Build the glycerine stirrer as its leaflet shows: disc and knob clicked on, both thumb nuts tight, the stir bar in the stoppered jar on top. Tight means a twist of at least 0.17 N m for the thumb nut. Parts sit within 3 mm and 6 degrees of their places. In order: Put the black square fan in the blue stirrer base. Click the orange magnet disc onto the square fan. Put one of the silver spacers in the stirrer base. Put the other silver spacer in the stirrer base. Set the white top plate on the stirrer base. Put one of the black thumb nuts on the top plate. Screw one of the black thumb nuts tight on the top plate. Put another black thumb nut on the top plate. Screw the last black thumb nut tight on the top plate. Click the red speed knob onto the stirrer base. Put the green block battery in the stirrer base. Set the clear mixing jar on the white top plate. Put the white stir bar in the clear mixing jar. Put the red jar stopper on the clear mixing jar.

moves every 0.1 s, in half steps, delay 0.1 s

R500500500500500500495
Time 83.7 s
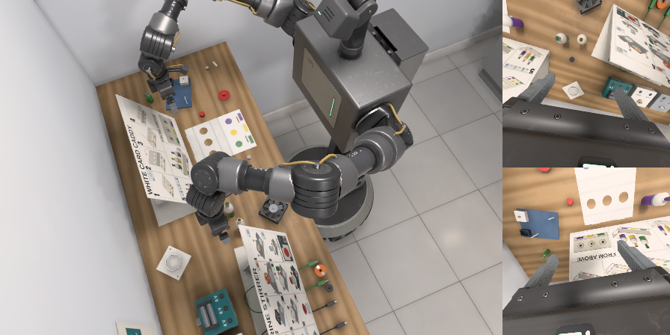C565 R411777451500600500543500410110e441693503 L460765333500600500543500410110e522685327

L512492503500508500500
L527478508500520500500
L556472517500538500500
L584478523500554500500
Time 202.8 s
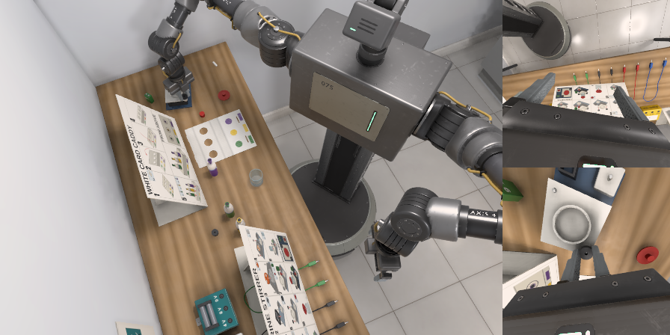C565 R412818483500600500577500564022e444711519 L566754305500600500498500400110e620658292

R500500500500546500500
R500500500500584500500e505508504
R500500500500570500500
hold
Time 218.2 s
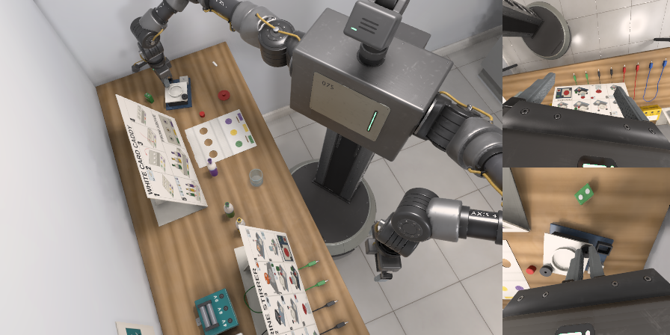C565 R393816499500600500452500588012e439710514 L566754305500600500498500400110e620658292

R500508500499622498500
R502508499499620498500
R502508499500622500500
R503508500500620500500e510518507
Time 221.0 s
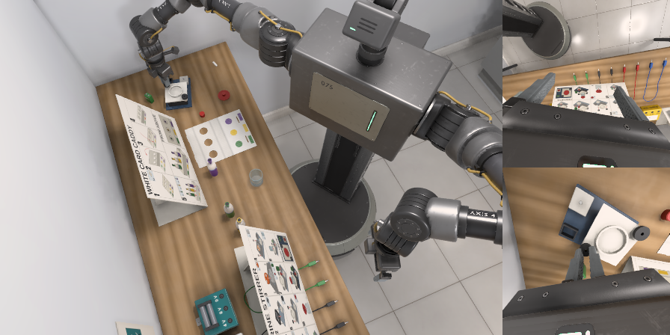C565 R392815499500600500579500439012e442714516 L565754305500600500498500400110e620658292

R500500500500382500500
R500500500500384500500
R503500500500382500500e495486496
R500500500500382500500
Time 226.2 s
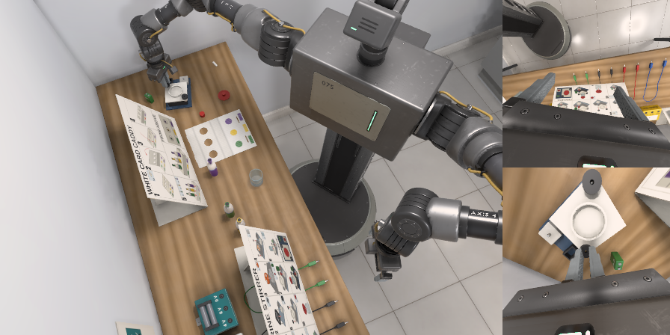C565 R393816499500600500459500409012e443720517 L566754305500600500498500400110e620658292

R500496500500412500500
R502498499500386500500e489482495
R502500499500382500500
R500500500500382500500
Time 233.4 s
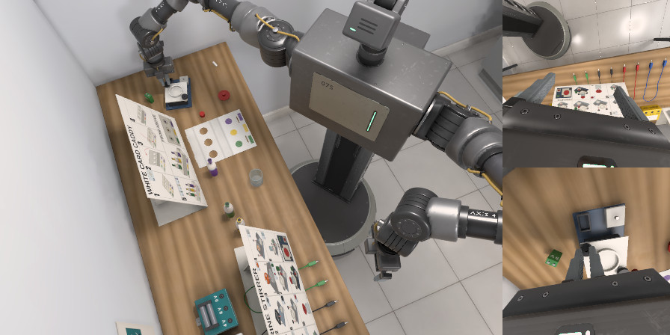C565 R393816499500600500596500527012e439709515 L566754305500600500498500400110e620659292

R500500500498382501500
R503500500500382500500
R502498499500380500500
R499498498500382500500e496494498
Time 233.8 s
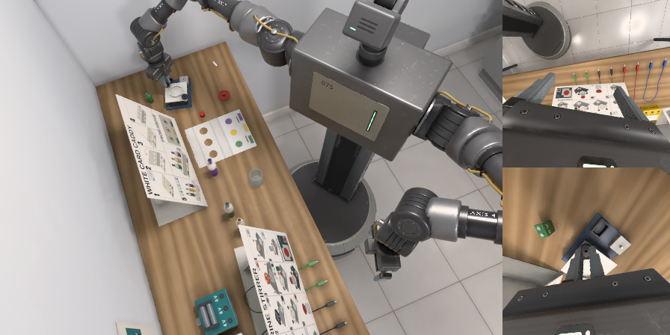C565 R393816499500600500544500590012e438707514 L566754305500600500498500400110e620659292

R500500500500382500500
R500500500498382501500
R501500502500382500500
R500500500500382500500
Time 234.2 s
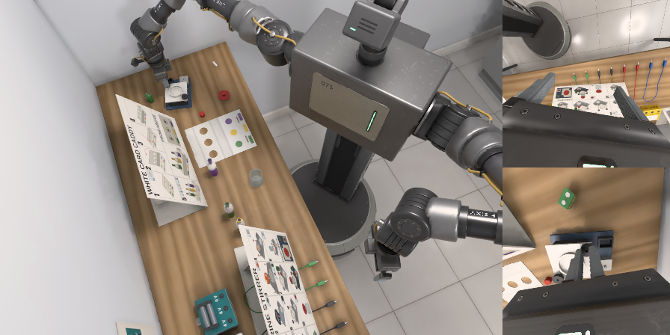C565 R393816499500600500455500589012e437704512 L566754305500600500498500400110e620659292

R500500500500380500500e497494495
R500500500500382500500
R500500500500382500500
R500498500500382500500
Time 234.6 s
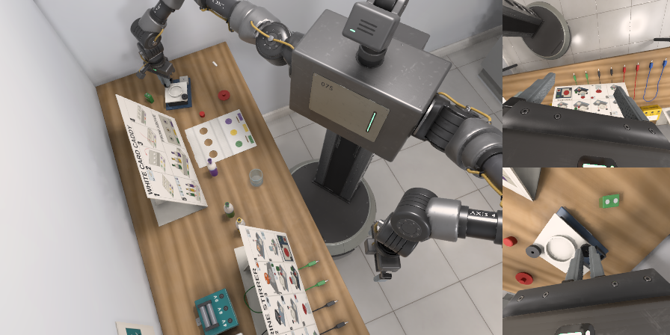C565 R392816499500600500407500536012e437703511 L566754305500600500498500400110e621659292

R500500500499388498500e496496498
R500500500499428498500
hold
hold
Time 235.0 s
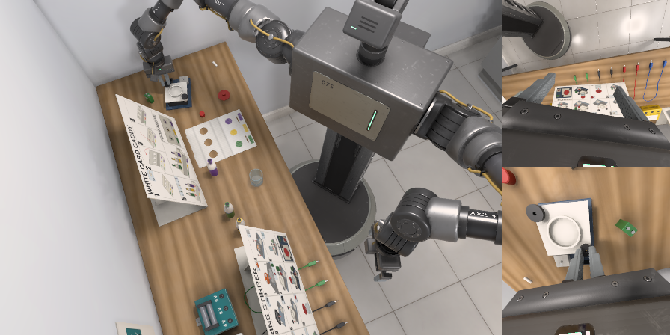C565 R393816499501600500404500474012e436702511 L566754305500600500498500400110e620658292

hold
hold
hold
R502508499
R500514500500508500500
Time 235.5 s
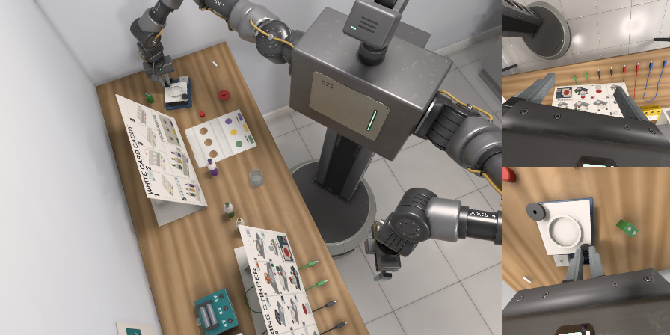C565 R393816499501600500404500474012e436702511 L566754305500600500498500400110e620658292

R500512500500546500500
R500510500500588500500
R500508500500612500500
R500508500500618500500
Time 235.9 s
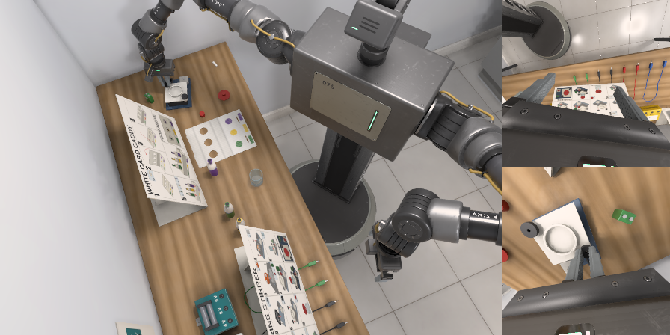C565 R393816499500600500401500514012e435703510 L566754305500600500498500400110e620658292

R500508500500618500500e505512507
R500508500500618500500e504516502
R500508500500622500500e503514505
R500508500500622500500e502510503
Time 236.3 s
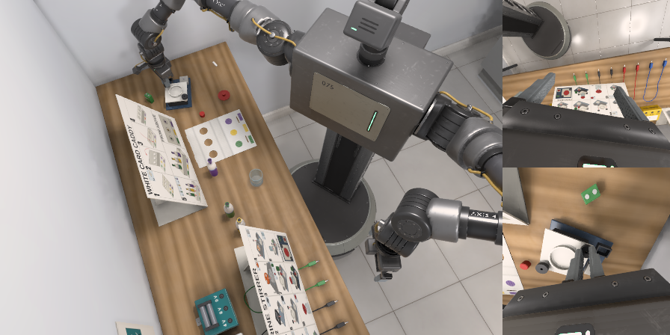C565 R393816499500600500452500588012e437705512 L566754305500600500498500400110e620659292

R500508500500620500500e502510503
R500508500499620498500e502512503
R502508499499618498500e504514502
R502508499500618500500e503512505
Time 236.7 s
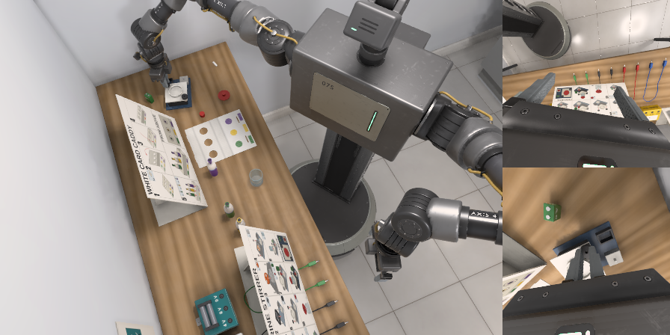C565 R392817499500600500523500597013e437706513 L566754305500600500498500400110e620659292

R502508499500618500500e503512505
R502508499499620498500e502514503
R502508499499620498500e502514503
R502508499499620498500e505516504
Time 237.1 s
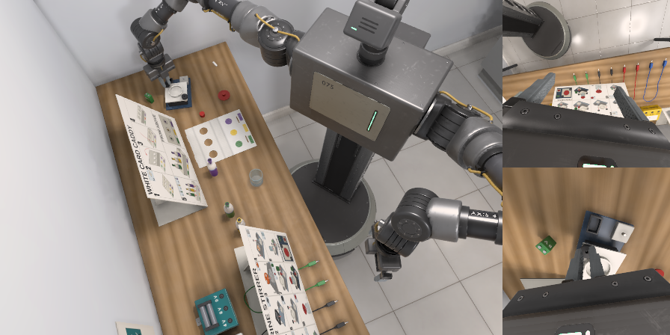C565 R392817499500600500587500549012e439709514 L566754305500600500498500400110e620659292

R502508499500620500500
R502508499500620500500
R502508499500620500500
R500508497499620498500e504516502
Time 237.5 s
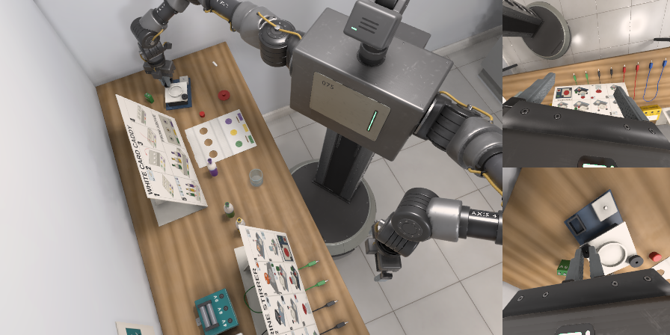C565 R393817499500600500591501459012e440712515 L566754305500600500498500400110e620658292

R500508497499620498500e508520504
R500508497500620500500e509524506
R499508498500618500500
R499508498500620500500
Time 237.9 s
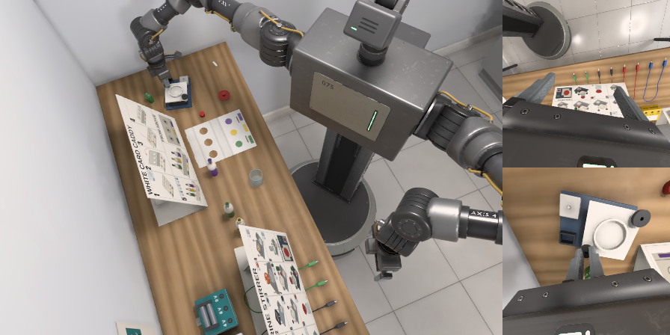C565 R393817499500600501541500409012e441715516 L566754305500600500498500400110e620659292

R499508498500620500500
R499506498498614501500e506522505
R499500498498572501500
R499494498500524500500
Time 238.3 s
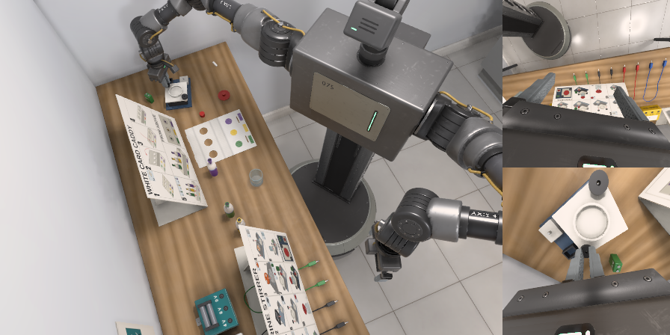C565 R393817499500600500464500407012e442718517 L566754305500600500498500400110e620659292

R500492500500460500500
R500494500500412500500
R502498499500388500500e492484496
R502500499500382500500
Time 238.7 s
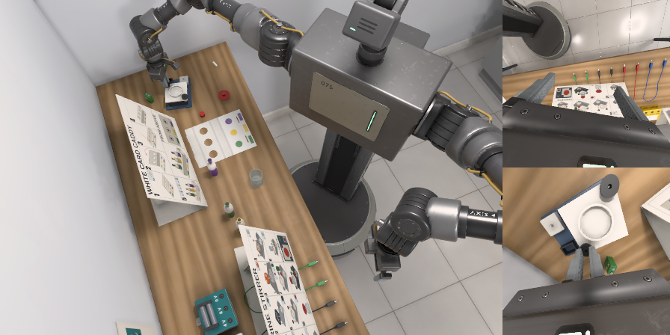C565 R393816499500600500498500400012e443717517 L566754305500600500498500400110e620659292

R501500502500382500500
R500500500500382500500e492486496
R499500498500380500500
R502500499500380500500
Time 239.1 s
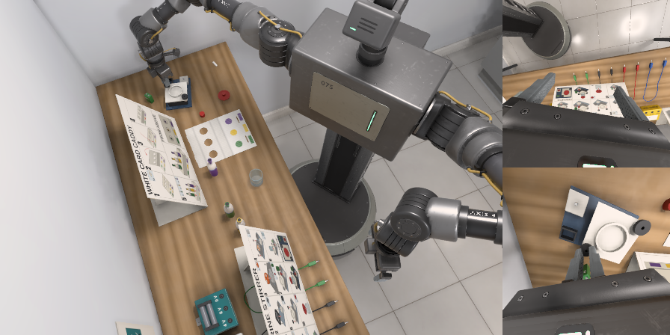C565 R393816499500600500572500431012e441713516 L565754305500600500498500400110e620658292

R501500502500380500500
R500500500500382500500e495486493
R500500500500384500500
R500500500500382500500
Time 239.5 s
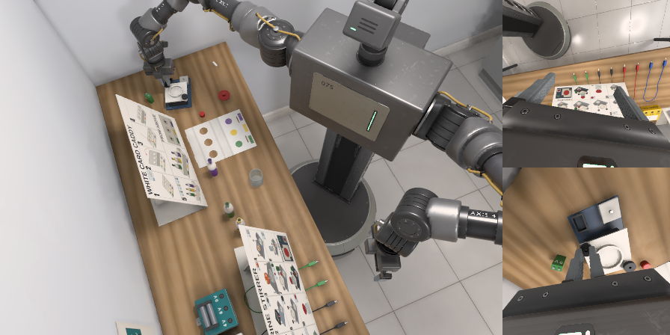C565 R393816499500600500598500517012e439709515 L566754305500600500498500400110e620659292

R500500500500382500500e494490495
R499500498500382500500
R500500500500384500500
R501500502500382500500
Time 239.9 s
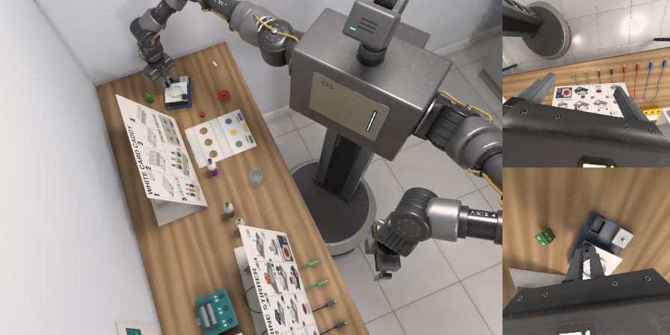C565 R392816499500600500562500578012e438708514 L566754305500600500498500400110e620658292

R500498500498382501500e499492498
R500498500498382501500
R501500502500382500500
R503500500500382500500
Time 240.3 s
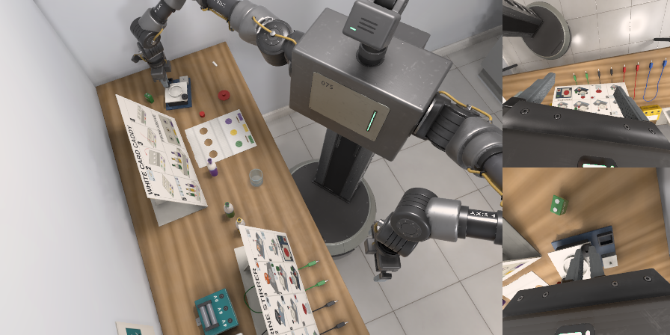C565 R393816499500600500484500599012e438705513 L566754305500600500498500400110e620658292

R499500498500380500500e496494498
R500500500500382500500
R500500500500384500500
R501500502500380500500
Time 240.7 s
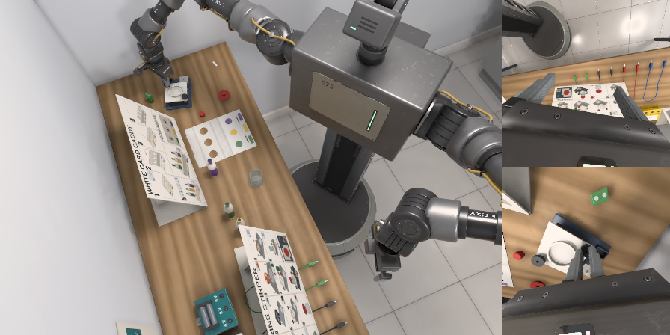C565 R393816499500600500416500555012e437704512 L566754305500600500498500400110e620658292

R500500500500380500500
R500500500500388500500e498496497
R502500499500430500500
R500498500500472500500
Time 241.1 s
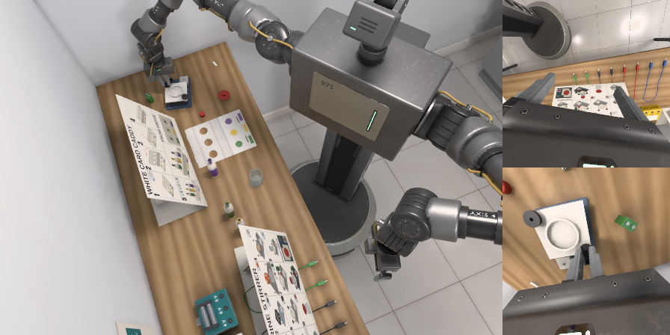C565 R393816499500600500403500476012e436702510 L566754305500600500498500400110e620659292

hold
R500500500
R502500499500500500500
hold
R500500500
R500504500
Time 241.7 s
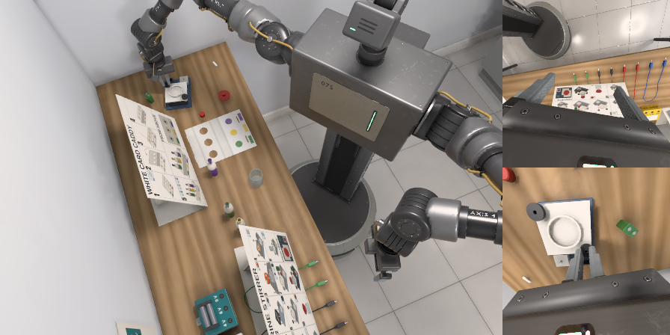C565 R393816499500600500404500473012e436702510 L566754305500600500498500400110e620659292

R500512500
R500514500500524500500
R500508500500568500500
R500508500500604500500
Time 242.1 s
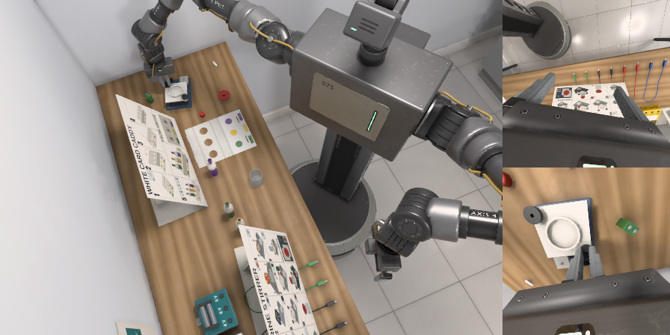C565 R393817499500600500401500484012e435702510 L566754305500600500498500400110e620659292

R500508500499618498500
R500508500500620500500e503516505
R500508500500620500500
R500508500500620500500
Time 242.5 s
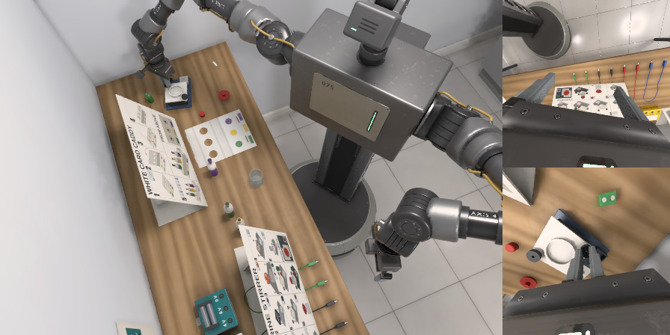C565 R393817499500600500427500568012e436704511 L566754305500600500498500400110e620659292

R500508500500620500500
R500508500500620500500
R500508500500620500500e503514505
R500508500500620500500e505518507
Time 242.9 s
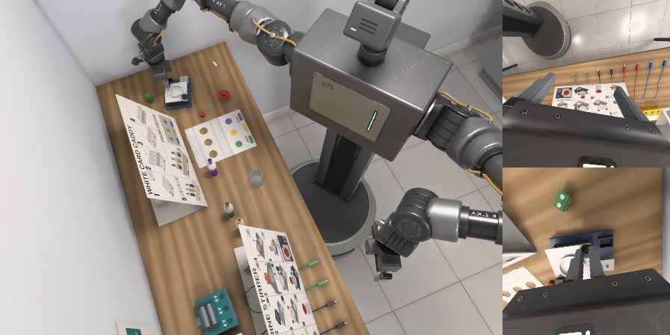C565 R393817499500600500502500600012e437706512 L566754305500600500498500400110e620659292

R502508499499618498500
R502508499499620498500
R502508499500620500500
R502508499500622500500
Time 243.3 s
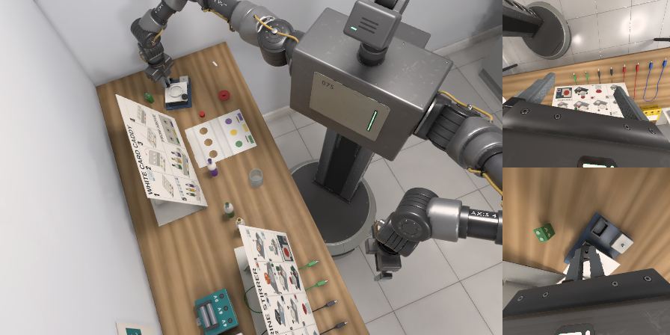C565 R392817499500600500575500566013e438708513 L566754305500600500498500400110e620658292

R502508499499618498500e502516503
R500508497499620498500e505520504
R498508497500620500500e508518504
R498508501500620500500e506516505
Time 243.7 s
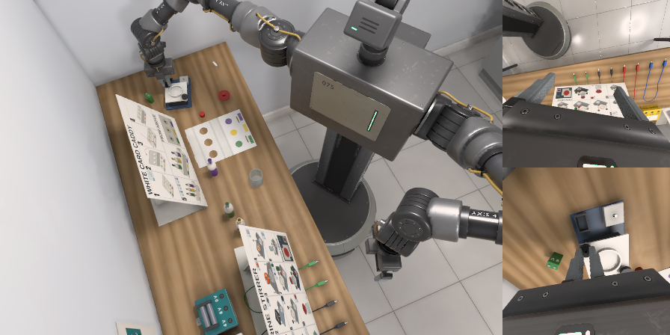C565 R393817499500600500600500499012e439710514 L566754305500600500498500400110e620659292

R498508501500620500500
R498508501500618500500
R496508501500618500500
R496508501500620500500e505522504
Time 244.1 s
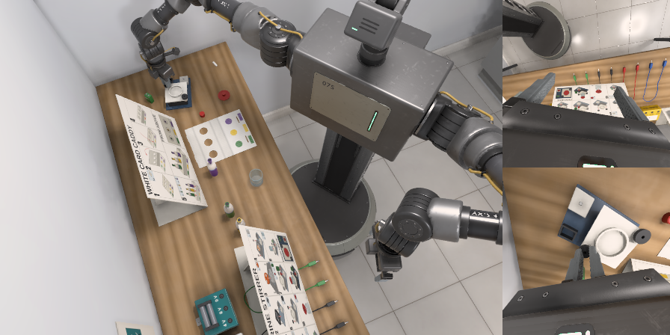C565 R393817498500600500567500426013e440713515 L566754305500600500498500400110e620659292

R497508502500620500500
R498508501500620500500
R500508503500618500500
R500504503500596500500e508520504
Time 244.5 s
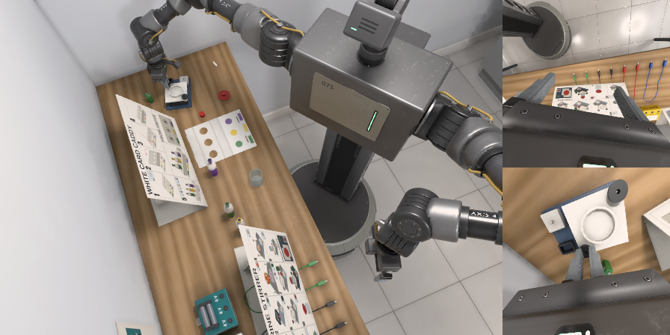C565 R393817498500600500479500402012e442717517 L566754305500600500498500400110e620658292

R498496504500550500500
R498492501
hold
hold
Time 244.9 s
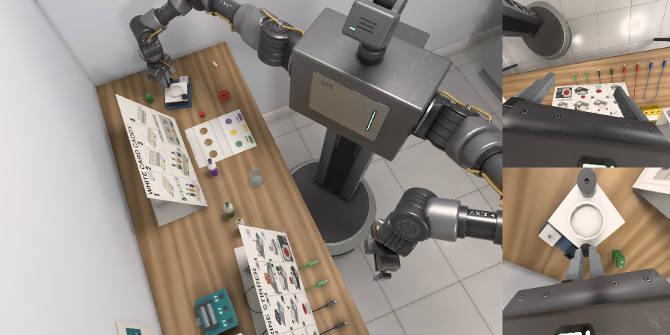C565 R392816499500600500458500409012e443718517 L565754305500600500498500400110e620658292

hold
hold
R497500500500456500518
R497500500500414500500
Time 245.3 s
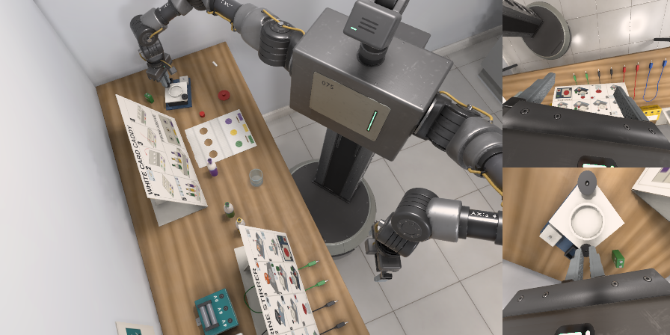C565 R393816499500600500460500408012e443718517 L566754305500600500498500400110e620658292

R500500500500390500500
R502500499500388500500e495484496
R502500499500388500500
R500500500500388500500
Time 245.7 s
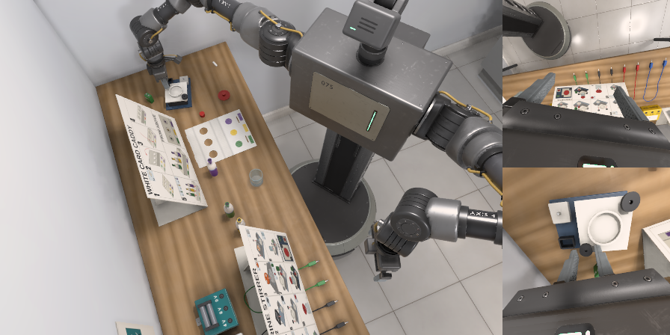C565 R393816499500600500542500409030e441714516 L566754305500600500498500400110e620659292

R500500500500388500500e494484495
R500500500500388500500
R500498500500390500500
R501500502500390500500e497488495
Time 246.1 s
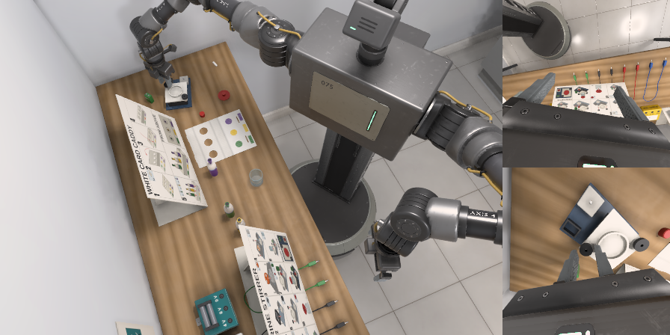C565 R393816499500600500594500466030e440710515 L565754305500600500498500400110e620658292

R500500500500390500500
R500500500500390500500
R500498500500390500500e498492494
R500500500500390500500
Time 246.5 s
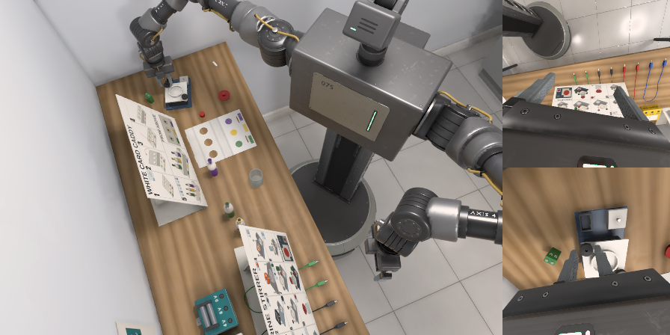C565 R393816499501600500591500542030e439708514 L566754305500600500498500400110e620658292

R500500500498390501500
R502500499500388500500
R500498500500388500500
R502500499500396500500e496492498
